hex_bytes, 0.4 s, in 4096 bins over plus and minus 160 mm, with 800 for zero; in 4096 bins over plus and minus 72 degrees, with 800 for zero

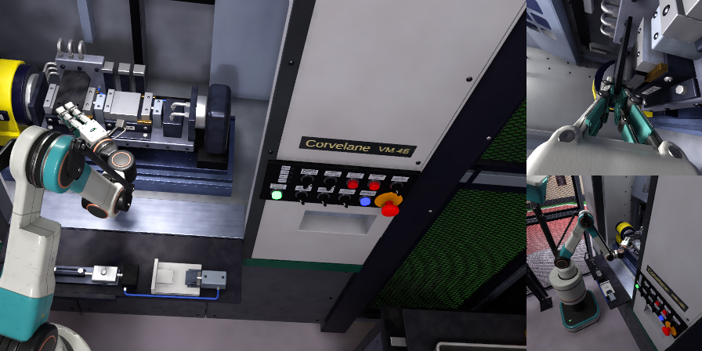R -397 1205 1023, -71 2 71, 0 100 -3, 8. Camera 1424, 11 81 58, 99 -13 0

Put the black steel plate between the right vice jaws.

AC57AF547800800800FFD
